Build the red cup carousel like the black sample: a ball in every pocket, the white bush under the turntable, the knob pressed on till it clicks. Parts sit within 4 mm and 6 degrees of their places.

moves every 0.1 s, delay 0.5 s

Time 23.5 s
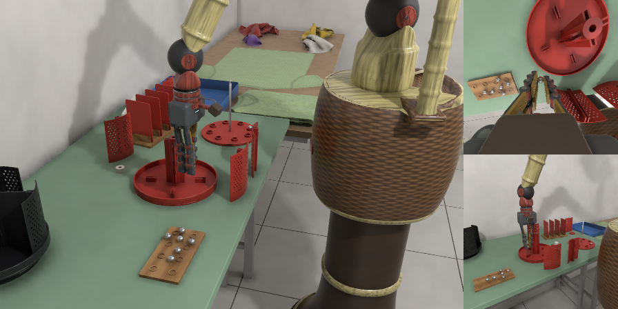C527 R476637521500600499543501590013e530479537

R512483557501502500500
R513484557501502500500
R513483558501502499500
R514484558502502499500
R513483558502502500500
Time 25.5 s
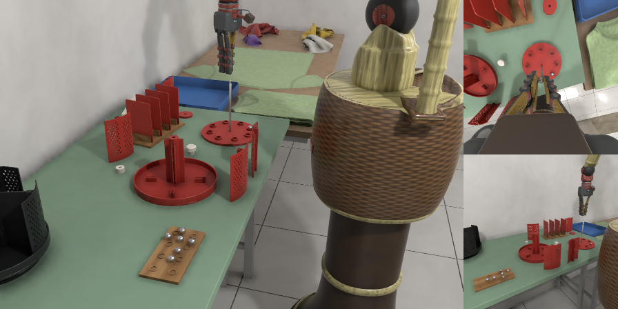C527 R497609634499600499555501583013e555464591

R500557502501502501500
R501554500
R500546500501502501500
R500538499
R500526499
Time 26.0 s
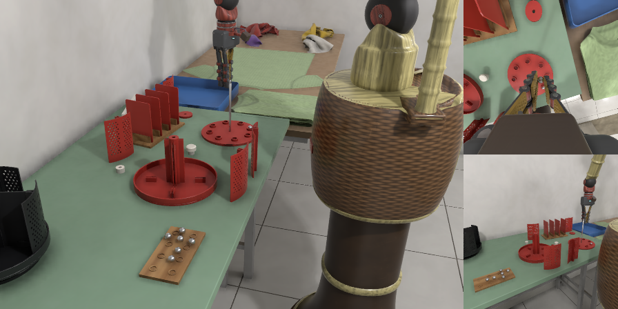C527 R496635645501600499558500581013e545479605

R500516499
R500506499
R501501499
hold
hold
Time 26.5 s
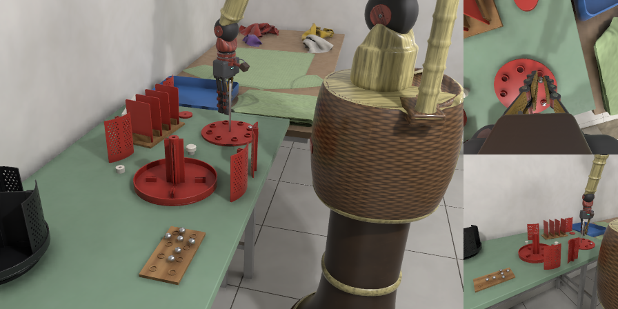C527 R496654645500600499560500580013e537494612

hold
hold
hold
R500499497
hold
hold
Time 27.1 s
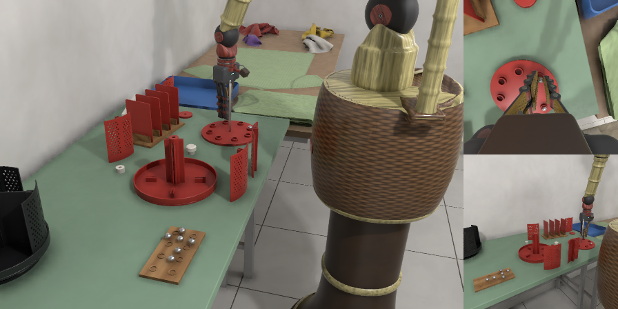C527 R496656645500600500560500580013e536496612

hold
R501501499
R501504499
R501506498
R500505499500500500514
R500502499
hold
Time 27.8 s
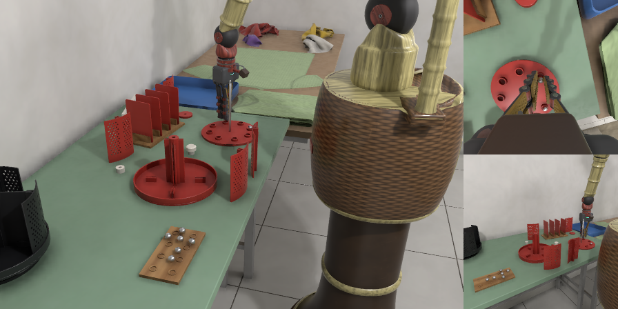C527 R496657645500600500560500580013e536496612

hold
hold
hold
hold
hold
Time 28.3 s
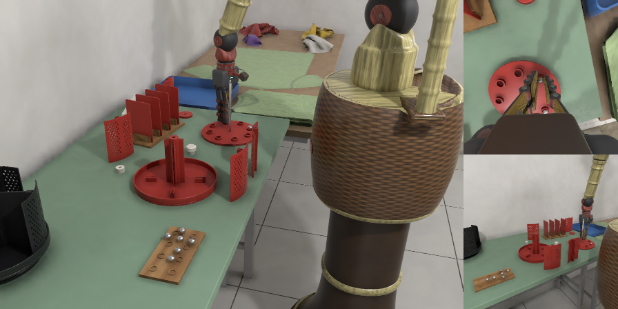C527 R495660645500600499560500580017e535498613

R501493499
R502485499
R501471499500502500500
R501459499500504500500
R501448498500505500500
R502442498500505500500
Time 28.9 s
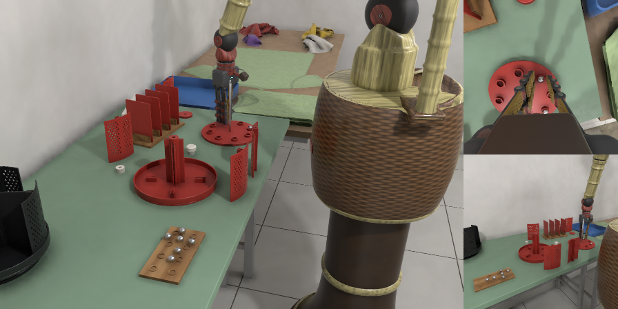C527 R496658645500600500560500580027e535498613

R502440497500505500500
R502440495500505500500
R502440491500505499500
R502442487500506499500
R505454474499506499500
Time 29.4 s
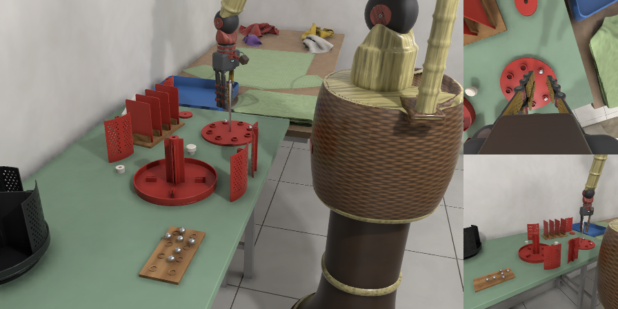C527 R496636644499600500565500576027e542483606

R506469461499506500500
R504489450499505500500
R500504444499505500500
R497513442499505499500
R495513442499506499500
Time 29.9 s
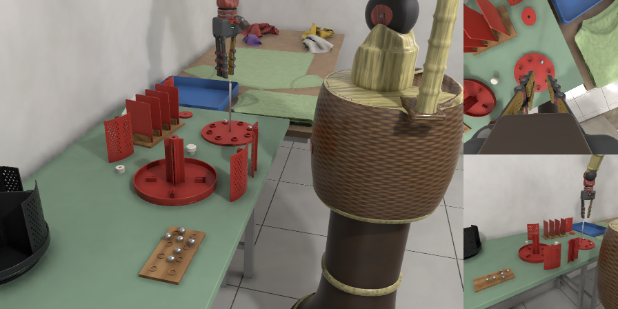C527 R497612639499600501571500570027e554466594

R494513442499506500500
R493513442499506501500
R493513442499505501500
R492512443499505500500
R491512443499505500500
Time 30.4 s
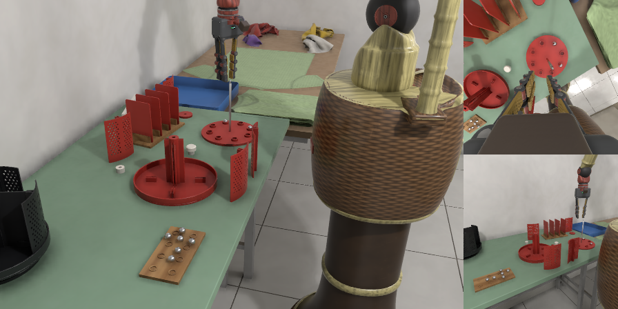C527 R496613610500600501578499562027e555462581

R490513443499505500500
R490514443499505501500
R490513444499506501500
R491513444498506501500
R491513444498506501500
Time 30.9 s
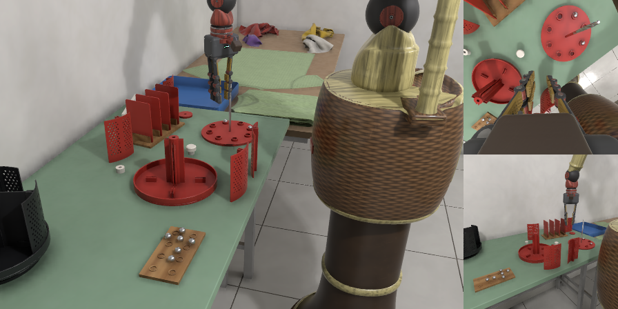C527 R492620584501600501583499555027e549464569

R491513444498505500500
R491513444499505500500
R490513444499505500500
R491514444499506500500
R491513444498506501500
